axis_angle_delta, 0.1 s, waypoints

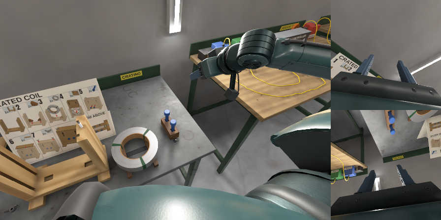R 450 -327 385, 71 0 -70, 1 100 1, 60. L 603 348 467, 98 -21 3, -17 -74 65, 66. Base. Head -24 47. Camera 102 -33 674, 62 -28 -73, -41 -91 0

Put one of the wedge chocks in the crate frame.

right position: 0.0 0.0 0.0; rotation: 0.82 -0.30 -0.49 0.4
left position: -0.7 6.3 -4.2; rotation: -0.82 0.32 0.47 24.3
base: 0.0 0.0 0.0
